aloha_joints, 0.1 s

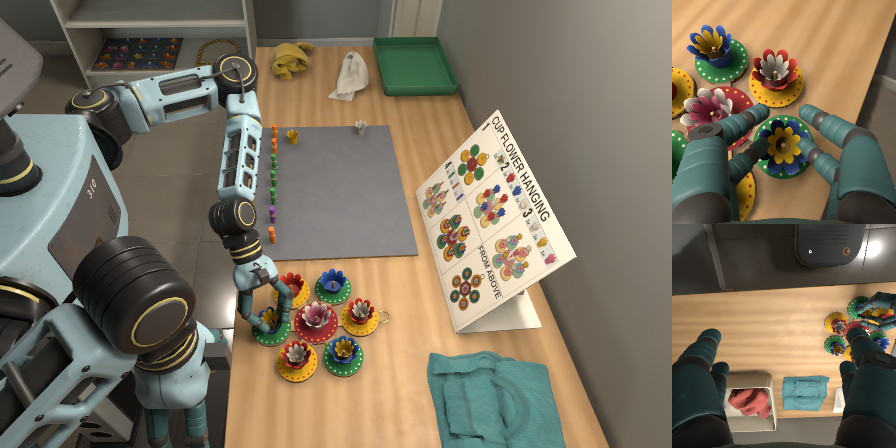R joints 156 66 -119 110 -55 112 134, 352 -301 363, 0 0 -100, 0 100 0, 112, tips 19 -66 131, 19 66 131, -19 66 131, -19 -66 131. L joints 93 35 -113 126 -132 40 -40, 396 -40 63, 31 -56 -77, -87 -49 0, 26, tips 19 21 131, 19 -21 131, -19 -21 131, -19 21 131. Torso joints 648. Base. Camera 491 -485 881, 4 65 -76, 100 -2 3
[1.621, 0.603, -1.979, 2.196, -2.312, 0.703, -0.692, 0.23, 0.019, 0.021, 0.131, 0.019, -0.021, 0.131, -0.019, -0.021, 0.131, -0.019, 0.021, 0.131, 2.729, 1.148, -2.078, 1.919, -0.954, 1.956, 2.345, 1.00, 0.019, -0.066, 0.131, 0.019, 0.066, 0.131, -0.019, 0.066, 0.131, -0.019, -0.066, 0.131, 0.648, 0.000, 0.000, 0.000]

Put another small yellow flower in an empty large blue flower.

[1.621, 0.603, -1.980, 2.195, -2.311, 0.701, -0.694, 0.28, 0.019, 0.025, 0.131, 0.019, -0.025, 0.131, -0.019, -0.022, 0.131, -0.019, 0.022, 0.130, 2.729, 1.148, -2.078, 1.918, -0.955, 1.956, 2.344, 1.00, 0.019, -0.066, 0.131, 0.019, 0.066, 0.131, -0.019, 0.066, 0.131, -0.019, -0.066, 0.131, 0.648, 0.000, 0.000, 0.000]
